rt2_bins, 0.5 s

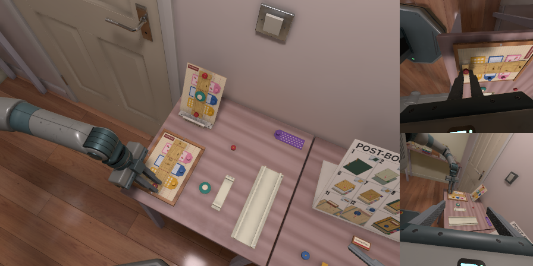R 460 -292 1116, 25 89 -38, 95 -16 26, 128. L 449 181 811, 12 -44 -89, 96 26 0, 17. Base. Camera 309 -94 1735, 36 26 -89, 59 -81 0

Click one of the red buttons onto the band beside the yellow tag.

0 128 128 128 128 128 128 0 128 128 130 128 128 128 237 128 128 128
